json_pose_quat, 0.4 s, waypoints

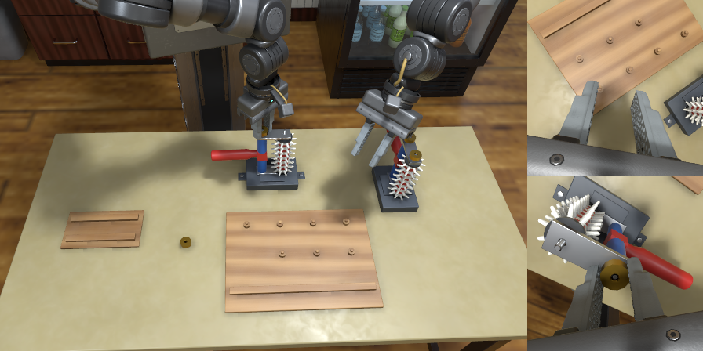R 366 34 939, 0 0 -100, 48 -88 0, 24. L 545 198 999, 25 -44 -86, -87 -50 0, 32. Base. Camera 1020 -176 1672, -57 19 -80, 29 96 2
{"right": {"position": [0.366, 0.034, 0.939], "rotation": [0.001, -0.969, -0.247, 0.001], "gripper": 0.024}, "left": {"position": [0.545, 0.198, 0.999], "rotation": [0.131, 0.836, -0.482, 0.226], "gripper": 0.032}, "base": [0.000, 0.000, 0.000]}

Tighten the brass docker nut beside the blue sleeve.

{"right": {"position": [0.366, 0.034, 0.938], "rotation": [0.001, -0.999, 0.045, 0.000], "gripper": 0.000}, "left": {"position": [0.544, 0.198, 0.999], "rotation": [0.134, 0.832, -0.488, 0.226]}}
